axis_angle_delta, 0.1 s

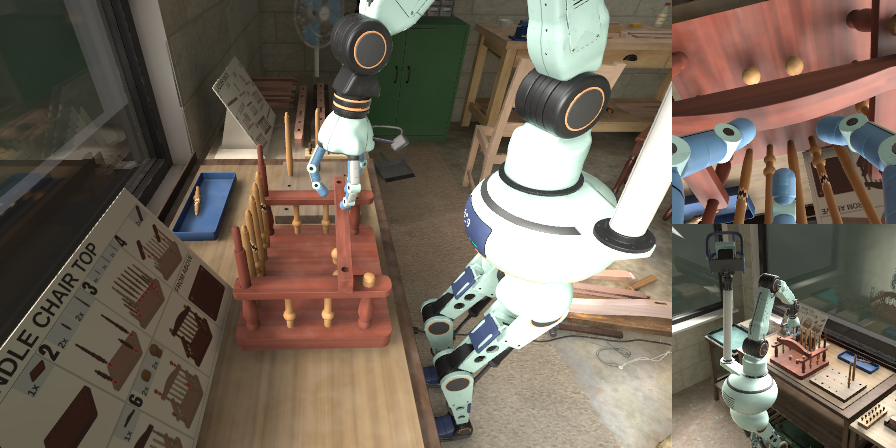R 410 118 257, 11 4 -99, 66 74 10, 45, tips 0 -31 147, 30 17 147, -22 13 147. Base. Camera 439 707 633, -3 -79 -61, -100 3 1

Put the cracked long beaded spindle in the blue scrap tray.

position: 0.9 0.3 0.5; rotation: 0.31 -0.33 -0.89 14.3; gripper: 3.5; thumb: 0.0 0.5 0.0; index: -0.7 -0.4 0.0; middle: 0.0 0.0 0.0
base: 0.0 0.0 0.0
